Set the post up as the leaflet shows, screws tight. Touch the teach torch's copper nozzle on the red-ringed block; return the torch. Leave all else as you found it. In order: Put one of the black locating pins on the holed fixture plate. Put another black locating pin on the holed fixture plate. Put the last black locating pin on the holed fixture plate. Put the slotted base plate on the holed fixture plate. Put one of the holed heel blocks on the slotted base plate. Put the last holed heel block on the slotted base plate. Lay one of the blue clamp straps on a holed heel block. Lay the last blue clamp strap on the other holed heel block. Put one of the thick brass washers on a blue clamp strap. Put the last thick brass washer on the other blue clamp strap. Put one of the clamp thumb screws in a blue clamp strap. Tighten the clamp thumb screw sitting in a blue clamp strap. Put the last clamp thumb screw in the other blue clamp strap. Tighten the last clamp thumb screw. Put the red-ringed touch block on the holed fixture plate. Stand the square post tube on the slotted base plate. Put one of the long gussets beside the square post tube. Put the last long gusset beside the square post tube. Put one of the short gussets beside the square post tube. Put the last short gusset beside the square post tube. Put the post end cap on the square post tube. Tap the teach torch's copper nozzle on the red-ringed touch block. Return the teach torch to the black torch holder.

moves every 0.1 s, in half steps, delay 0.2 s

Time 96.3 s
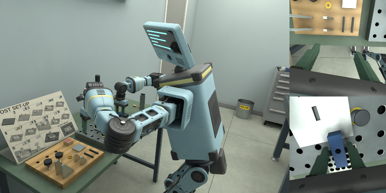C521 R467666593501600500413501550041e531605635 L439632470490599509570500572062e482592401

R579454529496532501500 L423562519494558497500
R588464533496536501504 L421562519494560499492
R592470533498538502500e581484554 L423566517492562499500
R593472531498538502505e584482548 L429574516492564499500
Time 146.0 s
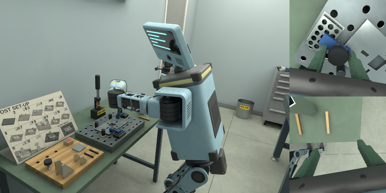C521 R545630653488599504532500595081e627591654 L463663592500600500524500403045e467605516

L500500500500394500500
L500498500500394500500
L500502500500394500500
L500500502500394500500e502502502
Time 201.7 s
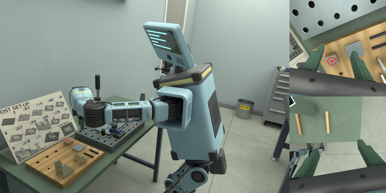C521 R545630653488599504532500595081e627591654 L410654513500600500555500416056e452598450

L450546479500444500500e497514522
L473556490500460500500
L492556497500480502500
L500536500500494502500
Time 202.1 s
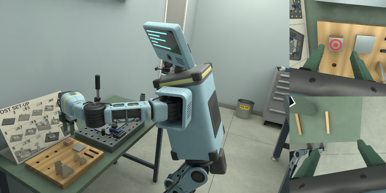C521 R545630653488599504532500595081e627591654 L397662507501600501585500447056e452601454

hold
hold
hold
L502506500500502500500
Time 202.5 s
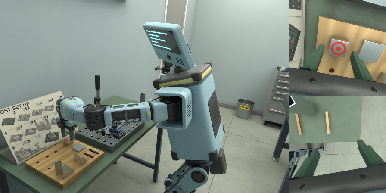C521 R545630653488599504532500595081e627591654 L397669507500600501588500452056e452604455

L504514501498504500500
L502526500498504500500
L502534502
L500532500
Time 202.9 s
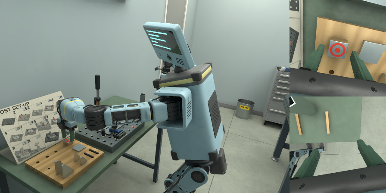C521 R545630653488599504532500595081e627591654 L397672507500600500587500450056e452605455

L500524500
L500514500
L500504500
hold
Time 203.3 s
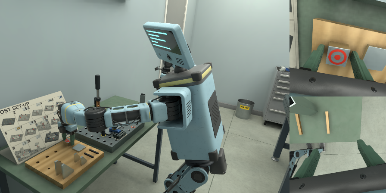C521 R545630653488599504532500595081e627591654 L397677508500600500586500450056e452608456

L500500500500502500460
L500500500500502500460
L500500500500500500460
L500500500500500500490
L500500500500500500490
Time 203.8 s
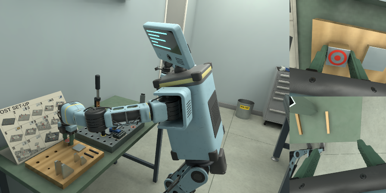C521 R545630653488599504532500595081e627591654 L397677508500600500586500449040e452608456

L500500500500500500490
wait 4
L500492500
L500484500
L500474500
L502470500
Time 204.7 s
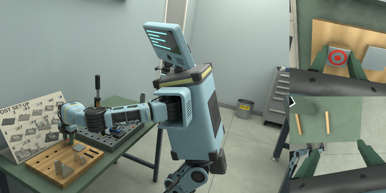C521 R545630653488599504532500595081e627591654 L397676507500600500586500449040e452607456

L500466500
L502464502
L507452509e498474498
L520444519e496470497
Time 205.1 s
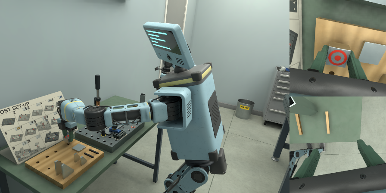C521 R545630653488599504532500595081e627591654 L398668508500600500586500449040e452604455

L541450542e497476504
L564466563e496486512
L574476577e497490522
L580490578500498498500e496498532
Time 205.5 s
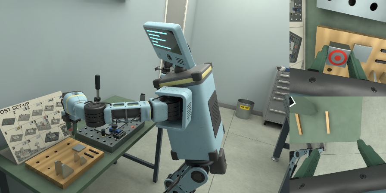C521 R545630653488599504532500595081e627591654 L408659519499600500586500449040e451599455

L578492580e497500538
L578494578e498502544
L580492576500500500500e499500548
L583492572e501498549
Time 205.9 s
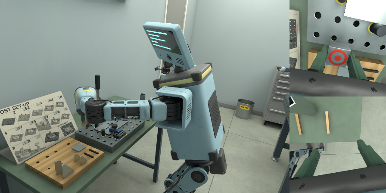C521 R545630653488599504532500595081e627591654 L422658534500600500587500450040e451599463

L588494565500498500500e502500545
L595492556e502500541
L601494544e503502535
L602492535e503500533
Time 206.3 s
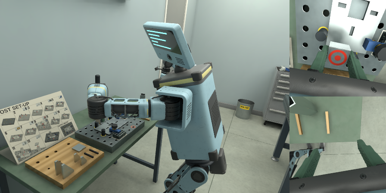C521 R545631653488599504532500595081e627591654 L442657549500600499587500451040e451599473

L605494529e505500535
L607494527e506500541
L607494527500498500500e509502548
L605498527e513504552
